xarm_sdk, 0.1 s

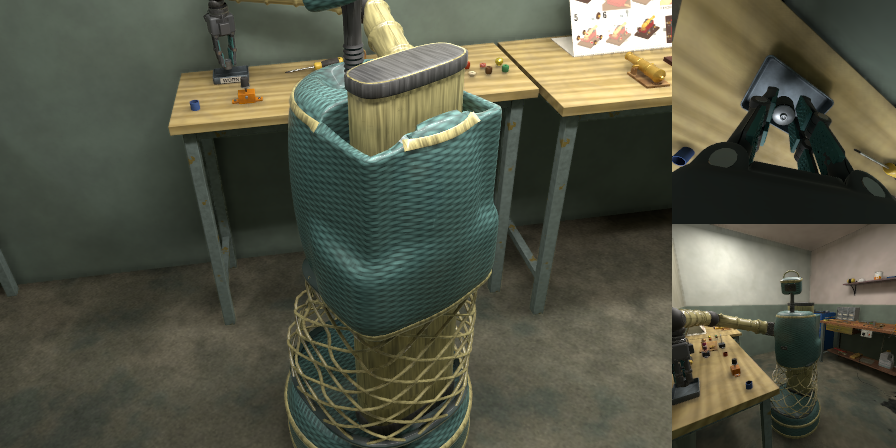R 880 -66 920, 0 0 -100, -17 -99 0, 26. Base. Camera -1001 741 1631, 69 -44 -57, -57 -82 -6
arm.set_servo_cartesian([880.2, -65.8, 919.9, 179.9, -0.2, -9.6])
arm.set_gripper_position(195)
base.move(0.0, 0.0, 0.0)

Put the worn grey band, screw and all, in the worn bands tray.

arm.set_servo_cartesian([879.5, -67.2, 918.2, 179.9, -0.2, -9.5])
arm.set_gripper_position(150)
